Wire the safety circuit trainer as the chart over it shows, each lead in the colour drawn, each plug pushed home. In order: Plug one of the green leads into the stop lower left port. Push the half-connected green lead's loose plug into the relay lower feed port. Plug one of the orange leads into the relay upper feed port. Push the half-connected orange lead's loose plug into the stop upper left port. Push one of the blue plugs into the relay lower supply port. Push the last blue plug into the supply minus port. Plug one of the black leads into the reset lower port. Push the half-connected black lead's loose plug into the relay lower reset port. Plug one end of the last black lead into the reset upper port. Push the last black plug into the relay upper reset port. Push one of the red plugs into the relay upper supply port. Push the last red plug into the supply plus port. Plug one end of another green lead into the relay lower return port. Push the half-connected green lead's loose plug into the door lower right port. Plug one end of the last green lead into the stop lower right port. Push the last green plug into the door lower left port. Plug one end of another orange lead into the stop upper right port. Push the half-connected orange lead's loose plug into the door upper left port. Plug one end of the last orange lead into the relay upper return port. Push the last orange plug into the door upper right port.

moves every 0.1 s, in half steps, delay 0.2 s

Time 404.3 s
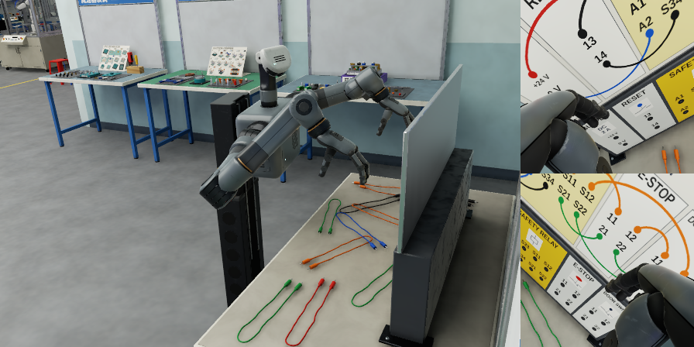C523 R549630553500600500594500465096t517487622i529606624m506607625r482607621e459642566 L612638658500600499407500536096t517513622i529394623m506393625r482393621e597617756

hold
B495500500
B484500500
B474500500
B473500500
B484500500
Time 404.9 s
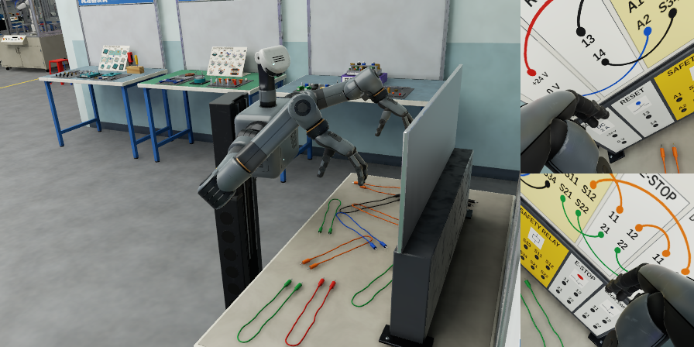C523 R546631554499600501594501465096t517487622i529606623m506607625r482607621e456642567 L609639659499600499407500536096t517513622i529394623m506393625r482393621e594617757

hold
hold
hold
hold
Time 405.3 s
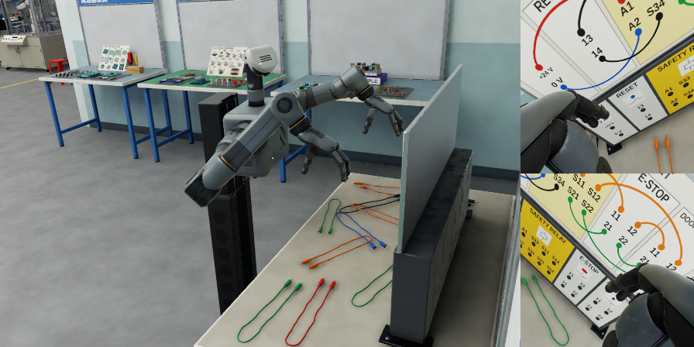C523 R538629557501600500594500465096t517487622i529606623m506607625r482607621e449642569 L601637662501600499407501536096t517513622i529394623m506393625r482393621e587617759

hold
hold
hold
hold
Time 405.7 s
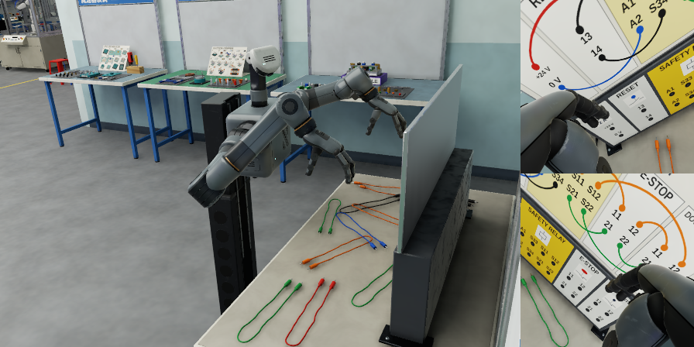C523 R539630557500600500594500465096t517487622i529606623m506607625r482607621e450642569 L602638662500600499407500536096t517513622i529394623m506393625r482393621e588617759

hold
hold
Lm500504500
Lm500524498r501516502
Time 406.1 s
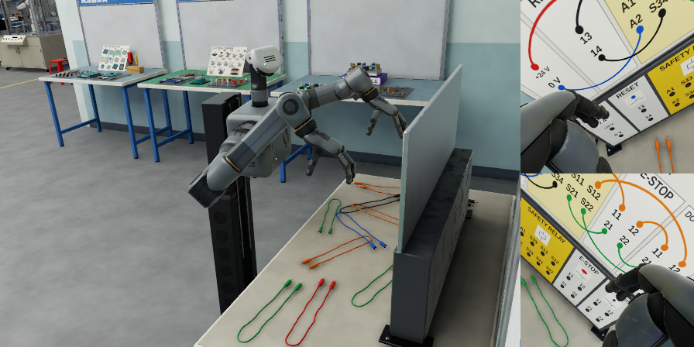C523 R540630557500600500594500465096t517487622i529606623m506607625r482607621e449642569 L603638662500600499407500536096t517513622i529394623m506393625r482393621e588617759

L500500500m500550481r504543493
Li500501500m500555457r505562466
Lm500535457r503547449
Lm500513474r501522458
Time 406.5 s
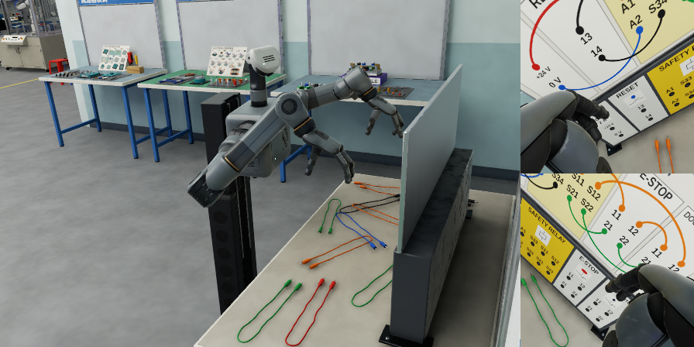C523 R539630557500600500594500465096t517487622i529606623m506607625r482607621e449642569 L603638662500600499407500536083t517513622i529394624m506433614r485425619e588617759

Lm500503492
Lm500501495r500501493
Lr500500495
hold
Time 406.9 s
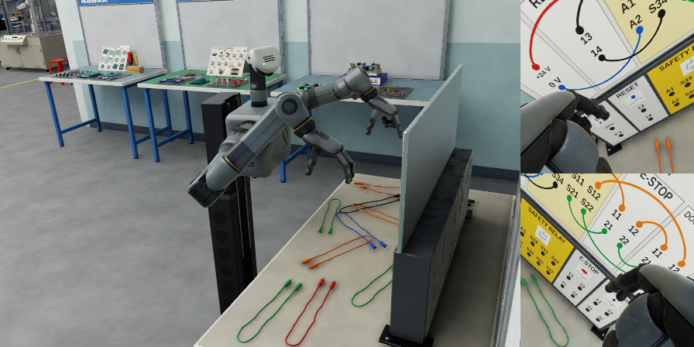C523 R539630557500600500594500465096t517487622i529606623m506607625r482607621e449642569 L603638662500600499407500536071t517513622i529395624m506456579r487460571e588617759

Rr501485501
Rr504457493
Rr505438466
Rr503452449
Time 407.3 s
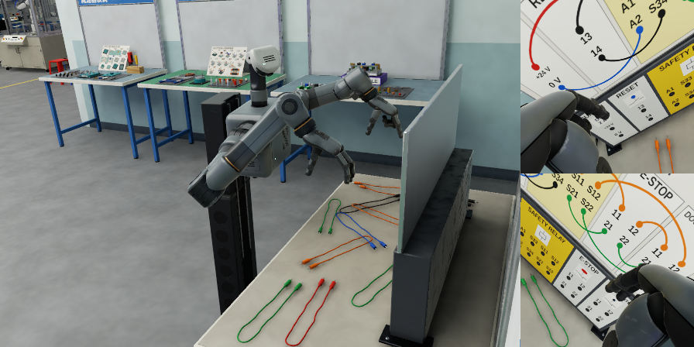C523 R539630557500600500594500465096t517487622i529606623m506607625r482603622e449642569 L603638662500600499407500536071t517513622i529395624m506456575r487460567e588617759

Rr501478458
Rr500496480
Rr500499493
Rr500500496
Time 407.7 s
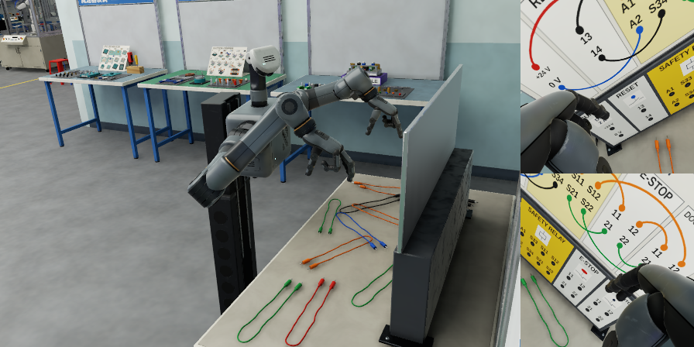C523 R539630557500600500594500465096t517487622i529606623m506607625r487540575e449642569 L603638662500600499407500536071t517513622i529395624m506456575r487460566e588617759

L501502502
L502506506504504502500
L504514512509510505500
L509524518513518507500e494496515
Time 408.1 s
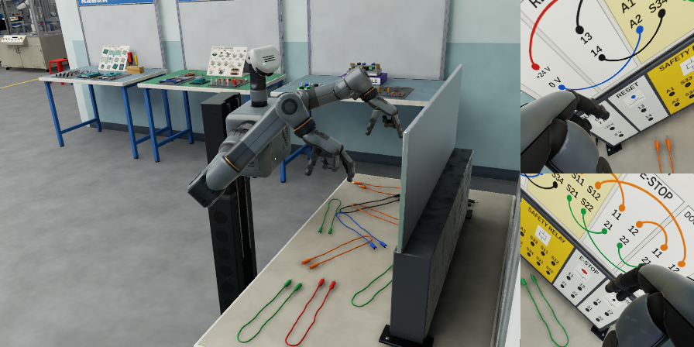C523 R539630557500600500594500465096t517487622i529606623m506607625r487540567e449642569 L603638662500600499407500536071t517513622i529395624m506456575r487460566e588617759

L513532526516524510500e491492520
L513538533518528513500e489492524
L516542539521532517500e488494527
L518546545519538518500e485494532
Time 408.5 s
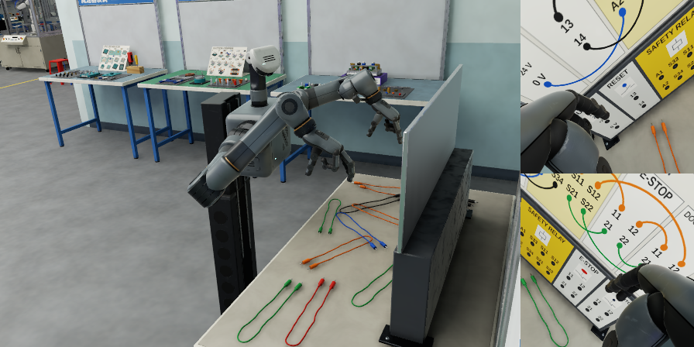C523 R539630557500600500594500465096t517487622i529606623m506607625r487540567e449642569 L604643666495599509412492547071t517513622i529395624m506456575r487460566e586616762

L517546550515542522500e481496538
L518546555510544523500e478494540
L518546558506548521500e477492539
L519544559501548520500e476494540
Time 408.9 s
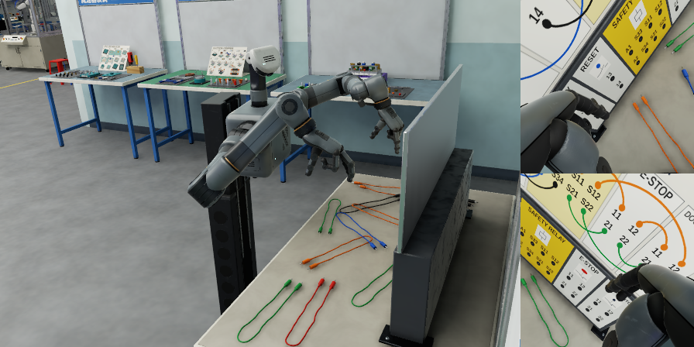C523 R539630557500600500594500465096t517487622i529606623m506607625r487540567e449642569 L608654677486595527433471569071t517513622i529395624m506456575r487460566e583615769

L519540559494546518500e473492540
L522536559487544516500e470490539
L524532555482540509500e469488538
L525528554478536505500e471490534
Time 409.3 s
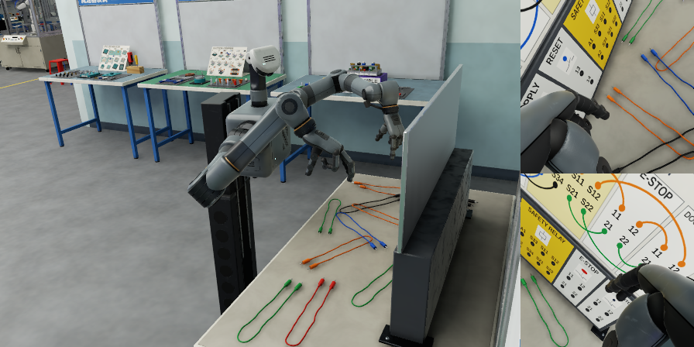C523 R539630557500600500594500465096t517487622i529606623m506607625r487540567e449642569 L612663690483594531466465587071t517513622i529395624m506456575r487460566e578614778

L525524551477532500500e469496535
L525520547476526496500e471498531
L525516544477522493500e471496528
L524512540478516492500e473492524
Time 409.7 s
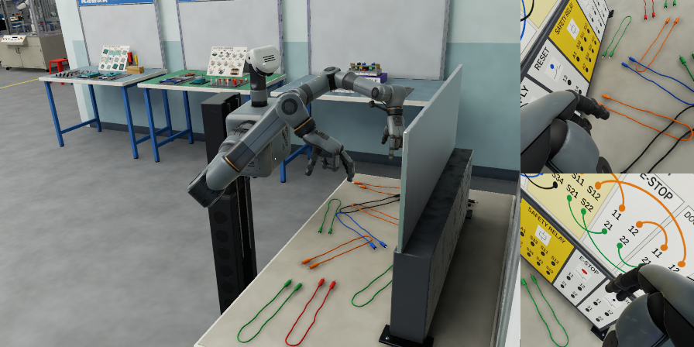C523 R539630557500600500594500465096t517487622i529606623m506607625r487540567e449642569 L617669700488597519490479597071t517513622i529395624m506456575r487460566e571612785

L522510534481512489500e477494519
L520508528484510490500e481496515
L515506522488508492500e486498511
L510504515492504493500
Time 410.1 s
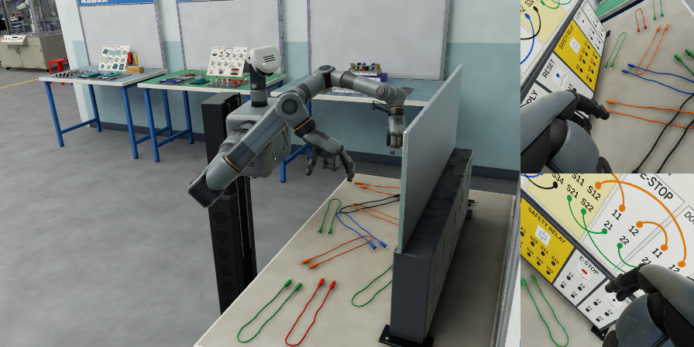C523 R539630557500600500594500465096t517487622i529606623m506607625r487540567e449642569 L623672708496600505501495600071t517513622i529395624m506456575r487460566e566611791

L506502508
hold
hold
hold
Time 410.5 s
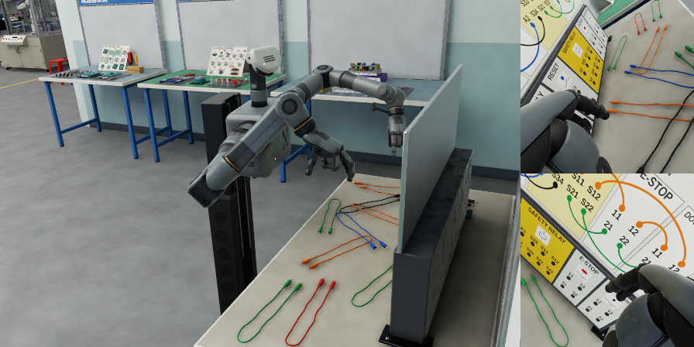C523 R539630557500600500594500465096t517487622i529606623m506607625r487540567e449642569 L625672710500600500503500600071t517513622i529395624m506456575r487460566e564610792

hold
R504500499499500498500
R512500498496500498500
R519500498493502498500
R525500496489502496500e508498497
R533500494487500493500e512500496
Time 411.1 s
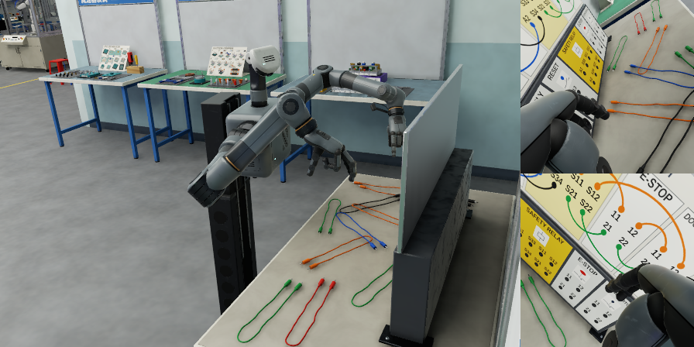C523 R541630556501600499594499465096t517487622i529606623m506607625r487540567e450642569 L625672710500600500503500600071t517513622i529395624m506456575r487460566e564610792

R539500494484500492500e516498495
R545498495481500492500e513494494
R550498496478500492500e518490493
R554496498476498489500e518492493
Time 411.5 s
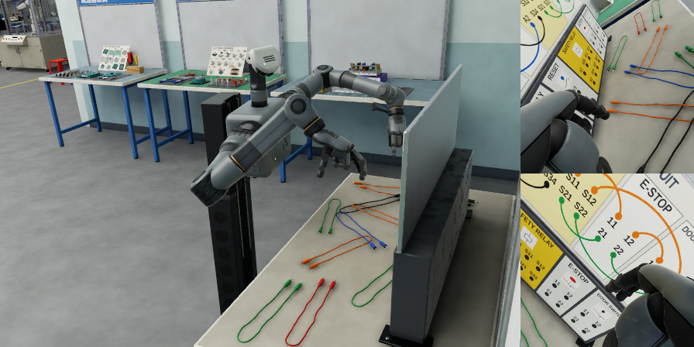C523 R549630555505599488593491465096t517487622i529606623m506607625r487540567e452641568 L625672710500600500503500600071t517513622i529395624m506456575r487460566e564610792

R560494501472494487500e521494494
R563492506468492485500e516490495
R566490512465490485500e516486495
R567490520464486483500e516490495 L498500501
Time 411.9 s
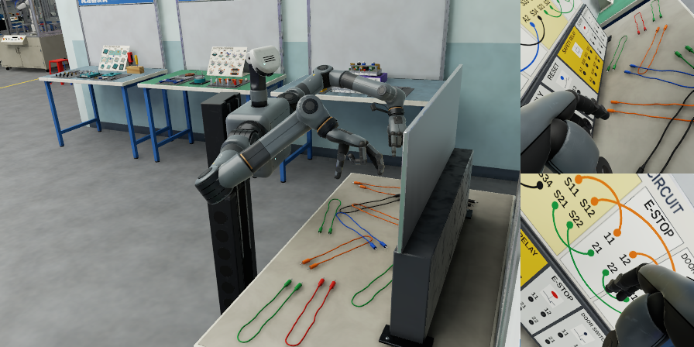C523 R561629554513594470593478470096t517487622i529606623m506607625r487540567e456639567 L625672710500600500503500600071t517513622i529395624m506456575r487460566e564610792

R569488529461482483500e519490495
R568490538459478484500e521488494 Le502498499
R569492548458474485500e522486495
R565500556457470488500e518486496 Le498500501
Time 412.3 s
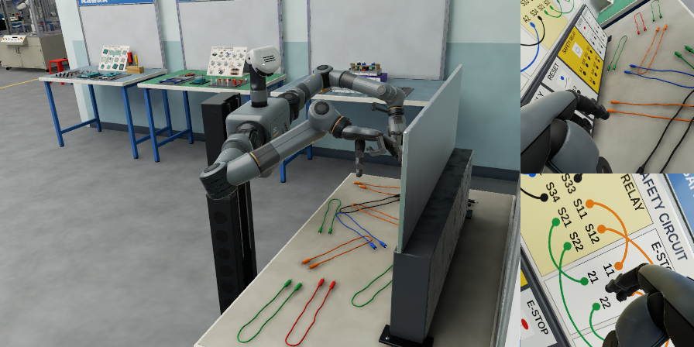C523 R576626558528581448592461489096t517487622i529606623m506607625r487540567e460635566 L625672710500600500503500600071t517513622i529395624m506456575r487460566e563610792

R560506562457464488500e512482498
R555520566460462491500e508482497
R548532567461460496500e510478500
R541548567461456503500e504474499 L500500500
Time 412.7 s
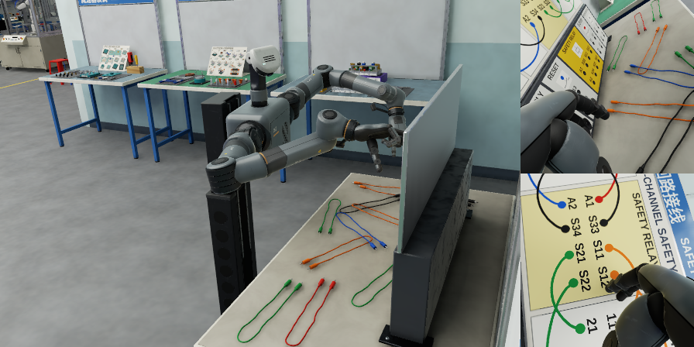C523 R590626569547559434587456523096t517487622i529606623m506607625r487540567e464630565 L625672710500600500503500600071t517513622i529395624m506456575r487460566e564610792

R529564566462454507500e501470502
R517576563463452511500e497468502
R501586566461446516500e494468505
R485592571457438519500e489466506
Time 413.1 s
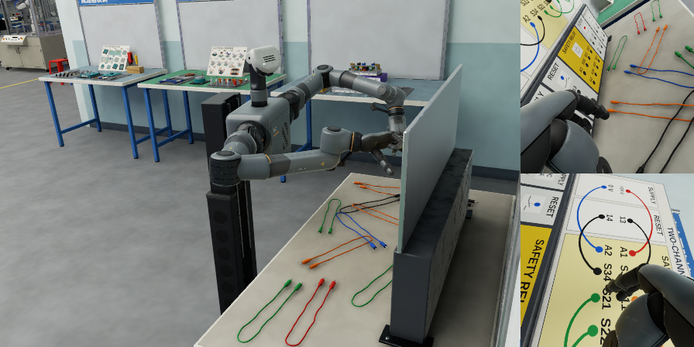C523 R598637583566542438575470559096t517487622i529606623m506607625r487540567e465625565 L625672710500600500503500600071t517513622i529395624m506456575r487460566e564610792

R469588576452432523500e491464507
R456578576447428524500
R443568573445424524500
R434562565441424522500
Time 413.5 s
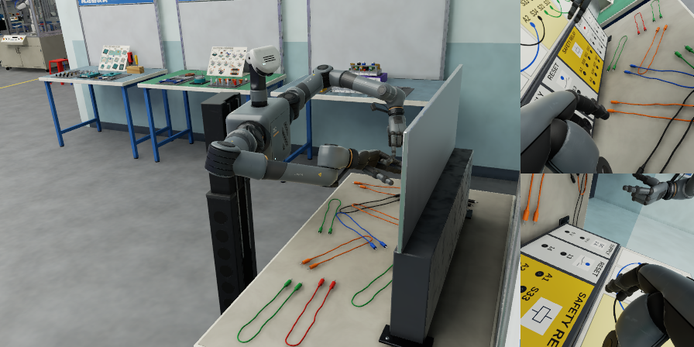C523 R595653597582535456548499588096t517487622i529606623m506607625r487540567e464618566 L625672710500600500503500600071t517513622i529395624m506456575r487460566e564610792

R431558548438430521500
R434556527435438521500
R446550502437450517500
R459542484439462513500
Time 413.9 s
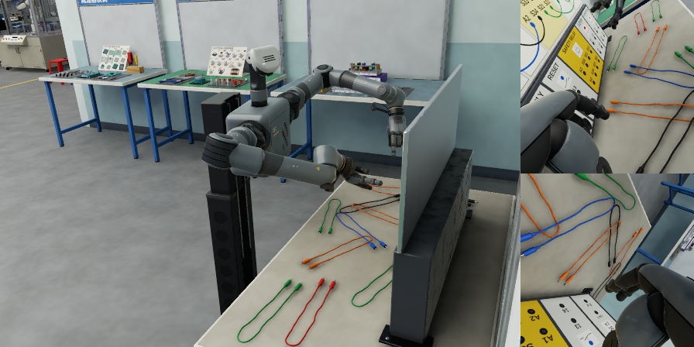C523 R580667612592538491489548587096t517487622i529606623m506607625r487540567e462612567 L625672711500600500503500600071t517513622i529395624m506456575r487460566e564610792

R471534470442472510500e508490501
R480526459442480508500e511488501
R490518452444486504500
R495512445446490502500
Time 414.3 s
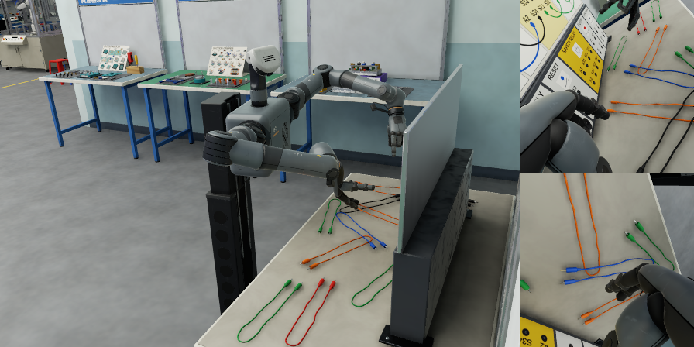C523 R572676608590543497464577552096t517487622i529606623m506607625r487540567e463610568 L625672710500600500503500600071t517513622i529395624m506456575r487460566e564610792

R497504438448494503500
R499498434450498501500e508492501
R499494432452502500500e508490501
R501488433454504500500e508492501
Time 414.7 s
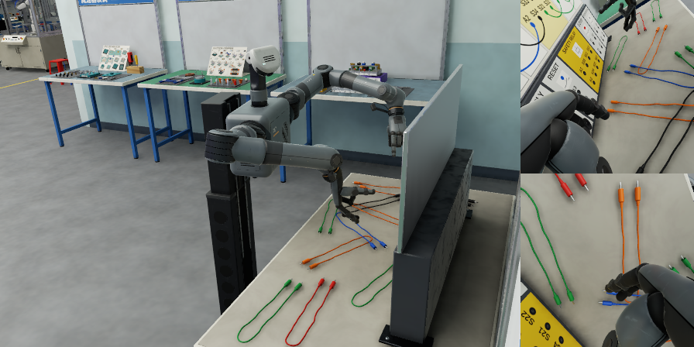C523 R570679596590542487460590516096t517487622i529606623m506607625r487540567e464609568 L625672710500600500503500600071t517513622i529395624m506456575r487460566e564610792

R498488433456506502500e506498498
R496484437460508501500e507496499
R492482442463508501500e506494501
R495480448467508501500e506496501
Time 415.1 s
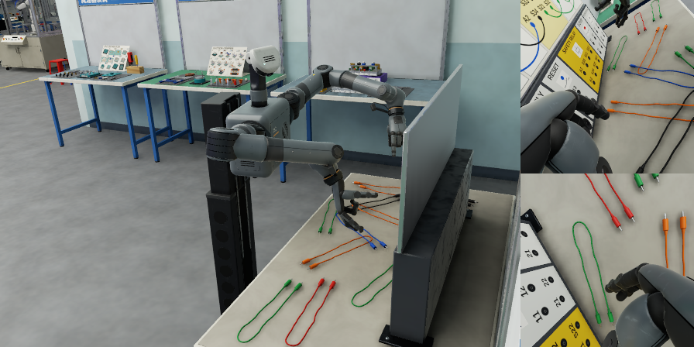C523 R570677582589537474460591489096t517487622i529606623m506607625r487540567e465608568 L625672711500600500503500600071t517513622i529395624m506456575r487460566e564610792

R495482458472508500500e504498499
R495482465476508499500e504496499
R496484473482506499500
R498486478486504498500
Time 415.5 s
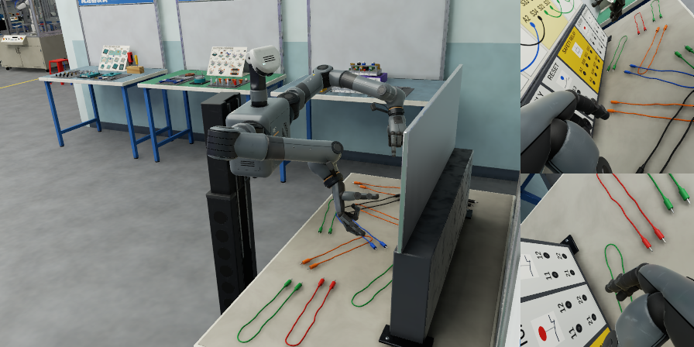C523 R568672570587529461458585468096t517487622i529606623m506607625r487540567e466607568 L625672710500600500503500600071t517513622i529395624m506456575r487460566e564610792

R499492486492504499500
R499496493
R499498498
hold
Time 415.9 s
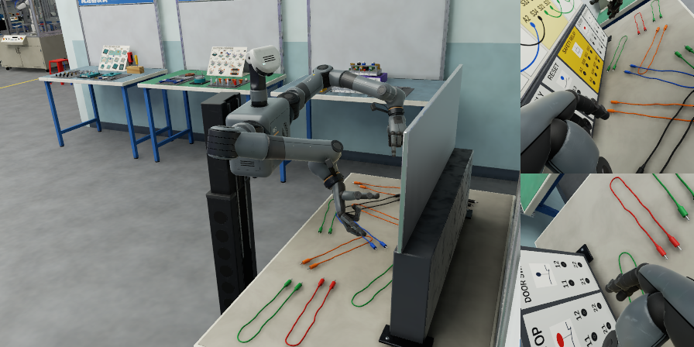C523 R568670565586524456457582462096t517487622i529606623m506607625r487540567e466607568 L625672710500600500503500600071t517513622i529395624m506456575r487460566e564610792

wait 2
R500504500 L500504500
R500516500e503514500 L500516500e500516500
R500530500e500530500 L500530500e498532501
R501538502e500540500 L500538500e498540501
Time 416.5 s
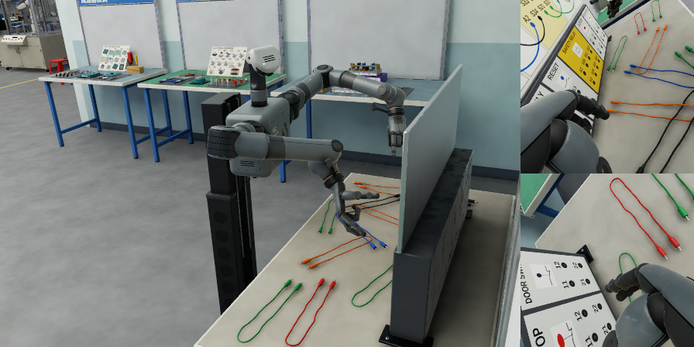C523 R567670565586524455457582462096t517487622i529606623m506607625r487540567e466607568 L625672710500600500503500600071t517513622i529395624m506456575r487460566e564610792

R500532500e500536500 L500532500e498534501
R500518500e500520500 L500518500e500520500
hold
hold
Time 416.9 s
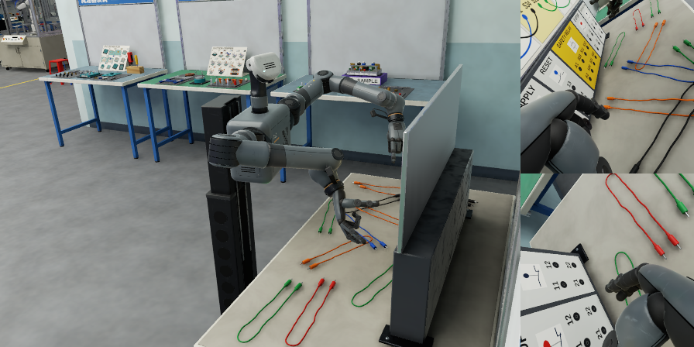C523 R568677565586524455457582462096t517487622i529606623m506607625r487540567e466614568 L625680710500600500503500600071t517513622i529395624m506456575r487460566e564617792

hold
hold
hold
B500500496
B500500486
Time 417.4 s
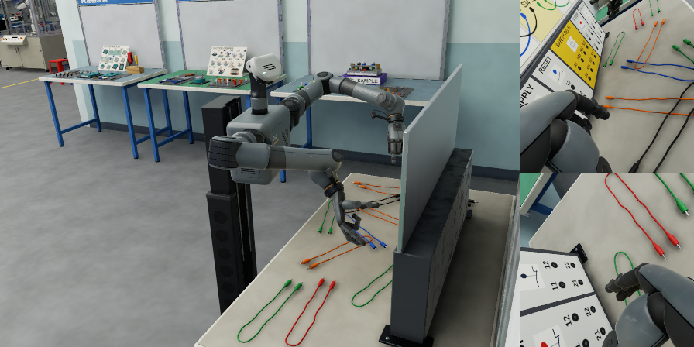C523 R568678565586524455457582462096t517487622i529606623m506607625r487540567e466614568 L625680710500600500503500600071t517513622i529395624m506456575r487460566e564618792

B500500472
R498500497 B500500458
L499498496 B500500447
L498498494 B500500438
